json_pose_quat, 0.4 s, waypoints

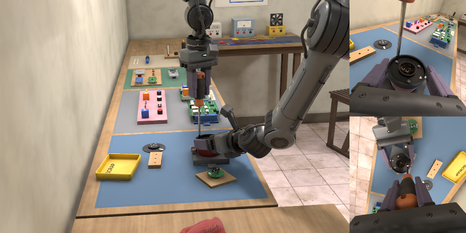R 373 23 207, 1 -1 -100, 88 47 1, 33. L 342 30 59, 42 -85 -32, -89 -45 0, 81. Base. Camera 506 1176 544, -5 -94 -33, -100 7 -4
{"right": {"position": [0.373, 0.023, 0.207], "rotation": [0.008, 0.513, 0.858, 0.001], "gripper": 0.033}, "left": {"position": [0.342, 0.030, 0.059], "rotation": [0.309, 0.690, -0.425, 0.497], "gripper": 0.081}, "base": [0.000, 0.000, 0.000]}

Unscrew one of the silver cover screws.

{"right": {"position": [0.369, 0.025, 0.214], "rotation": [0.007, 0.813, 0.583, -0.002], "gripper": 0.020}, "left": {"rotation": [0.309, 0.691, -0.425, 0.496], "gripper": 0.072}}
